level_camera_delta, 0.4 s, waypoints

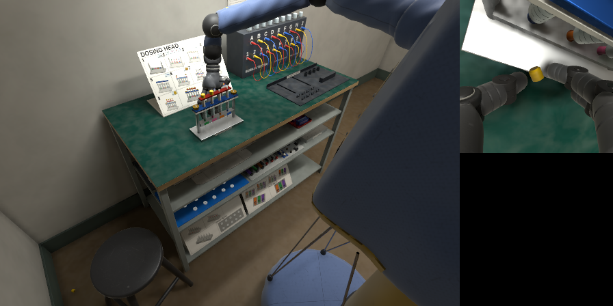R -78 635 953, -1 94 -35, -55 -29 -78, 39, tips 0 -22 177, 15 22 178, -15 57 178. Base. Camera 1474, 0 68 73, 100 1 0

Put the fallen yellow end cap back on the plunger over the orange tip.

R500506499500500500501t500500500i500500500m500500500 B500500500
